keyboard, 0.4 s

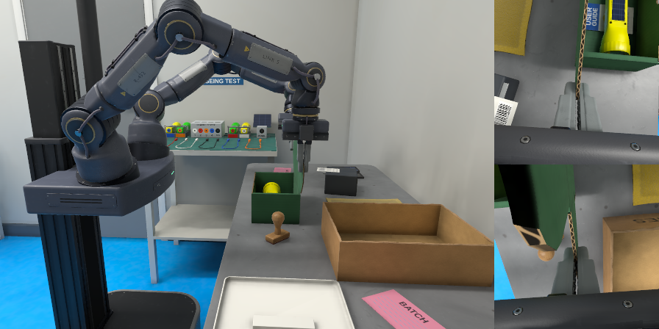R 143 215 824, -1 100 0, 100 1 -6, 2. L 165 227 1161, -4 87 -50, -100 -1 6, 2. Camera 395, 0 24 97, 100 0 0

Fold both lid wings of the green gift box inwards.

R> a3 r1 w1 e3 x2 L> a4 w1 q3 x2
